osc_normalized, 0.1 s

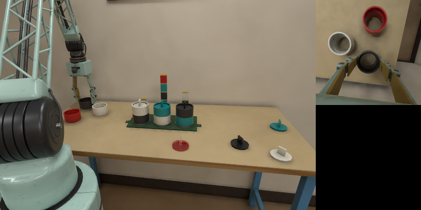R 789 110 844, 0 0 -100, 23 97 0, 87. Base. Camera -392 -301 1289, 92 -3 -39, -5 -100 -3

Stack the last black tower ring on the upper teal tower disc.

[-0.012, -0.031, 0.091, 0.000, 0.000, 0.000, 0.12, 0.000, 0.000, 0.000]
